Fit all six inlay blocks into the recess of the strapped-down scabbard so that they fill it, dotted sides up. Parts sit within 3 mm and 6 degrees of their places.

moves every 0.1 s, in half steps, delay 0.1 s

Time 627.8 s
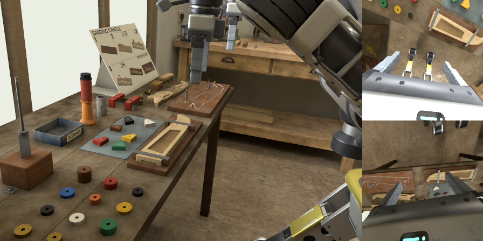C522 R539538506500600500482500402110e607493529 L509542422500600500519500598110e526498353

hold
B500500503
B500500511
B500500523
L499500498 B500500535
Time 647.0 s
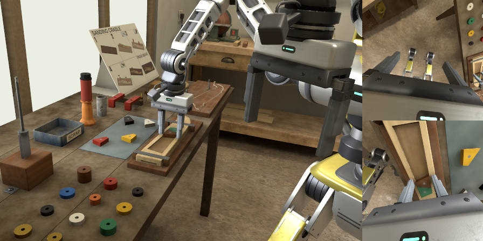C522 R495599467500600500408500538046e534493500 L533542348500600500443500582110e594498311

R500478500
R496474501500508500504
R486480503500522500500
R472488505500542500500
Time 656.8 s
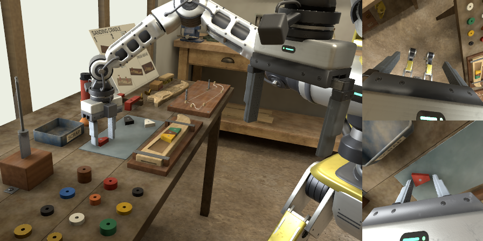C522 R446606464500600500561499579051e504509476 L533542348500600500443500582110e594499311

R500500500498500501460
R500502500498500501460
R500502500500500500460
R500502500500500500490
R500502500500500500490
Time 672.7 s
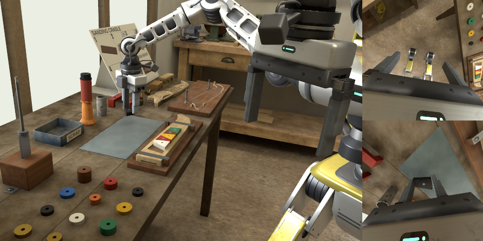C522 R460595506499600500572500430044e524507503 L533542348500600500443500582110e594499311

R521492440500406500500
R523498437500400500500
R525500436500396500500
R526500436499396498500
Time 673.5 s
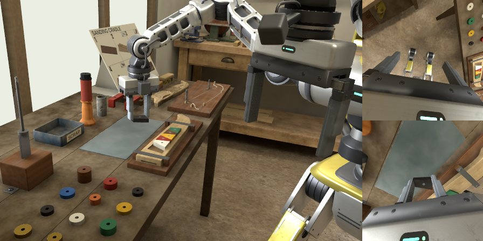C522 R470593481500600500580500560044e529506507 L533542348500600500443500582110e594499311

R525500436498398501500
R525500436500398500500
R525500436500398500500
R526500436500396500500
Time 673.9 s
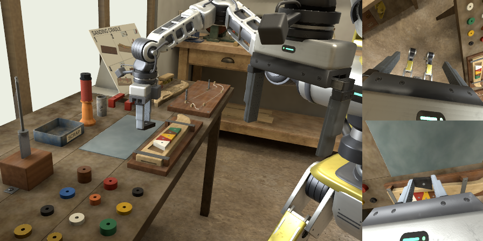C522 R475593467500600500517500599044e528510508 L533542348500600500443500582110e594499311

R526500436499396498500
R525500436499398498500
R523502439498402501500e473526490
R523506443498410501500e473512482
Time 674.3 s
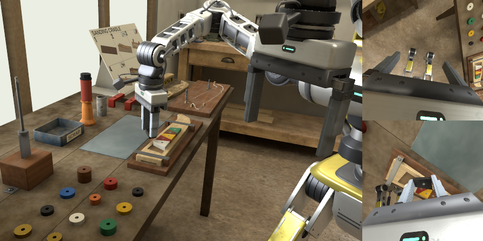C522 R480593455500600500452500588044e523517508 L533542348500600500443500582110e594499311

R518508454498426501500
R513508464500442500500
R509504476500462500500
R506502487499480498500
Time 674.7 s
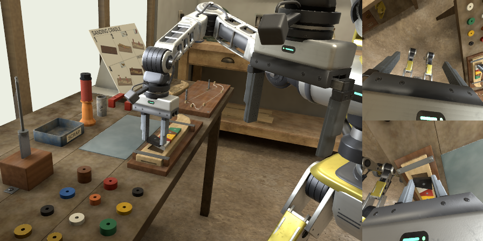C522 R484594444500600500410500544044e518517504 L533542348500600500443500582110e594498311

hold
R499500498
hold
hold
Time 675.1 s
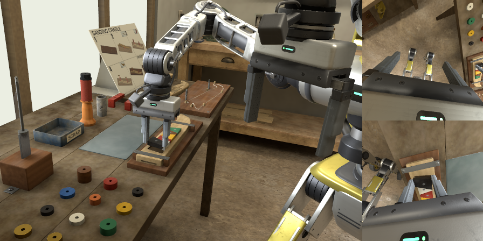C522 R486594442500600500405501531044e517517503 L533542348500600500443500582110e594498311

R501506504501500502500
R502512506
R501514504
R501510504
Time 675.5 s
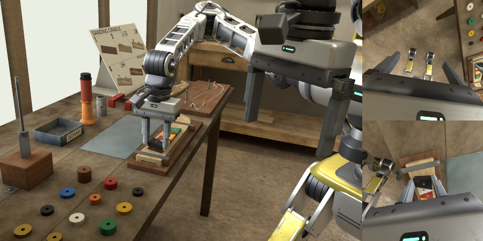C522 R486596442500600500405500531044e517517503 L533542348500600500443500582110e594498311

R501510502
R501510502
R498508501
R500504500
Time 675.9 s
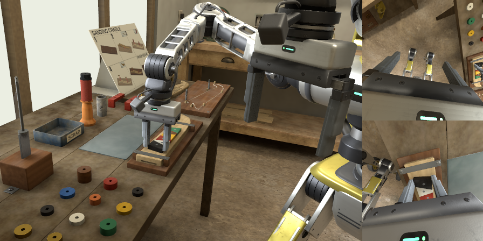C522 R486598443500600500405500531044e517518503 L533542348500600500443500582110e594498311

R500502500
hold
hold
hold
R500500500500498500510
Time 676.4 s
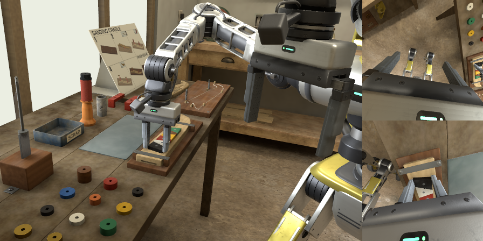C522 R486599443500600500405500531044e517518503 L533542348500600500443500582110e594498311

hold
R500500500500500500500
hold
R500492500
R500476500
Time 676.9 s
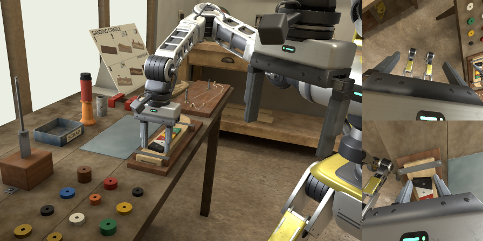C522 R486599443500600500405500531054e517519503 L533542348500600500443500582110e594498311

R502454499
R508430497
R513414495
R523410494
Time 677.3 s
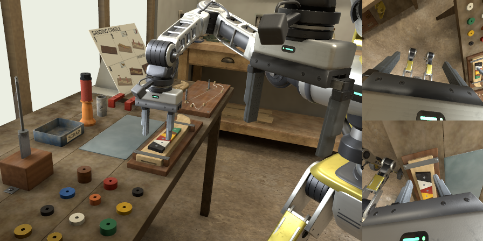C522 R487587442499600500405500531054e519516504 L533542348500600500443500582110e594498311

R526424495
R524446496
R516468497
hold
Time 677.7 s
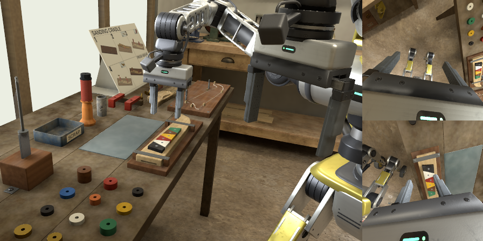C522 R492573441499600500405499531054e524512506 L533542348500600500443500582110e594498311

hold
R500500500
hold
hold
hold
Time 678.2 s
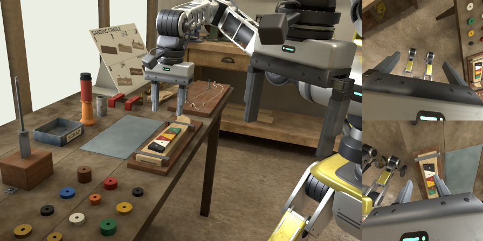C522 R492572441500600500405500531054e524511506 L533542348500600500443500582110e594498311

hold
hold
hold
hold
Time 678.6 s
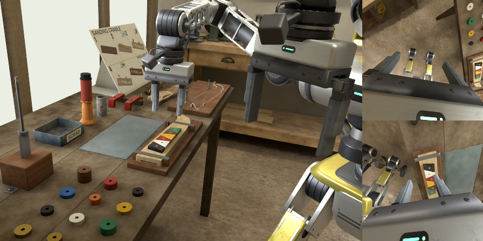C522 R492572441500600500405500531054e524511506 L533542348500600500443500582110e594498311

hold
hold
hold
hold
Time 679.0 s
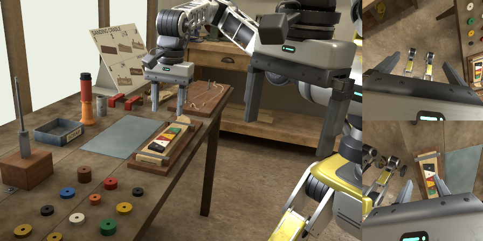C522 R492572441500600500405500531054e524511506 L533542348500600500443500582110e594498311

done
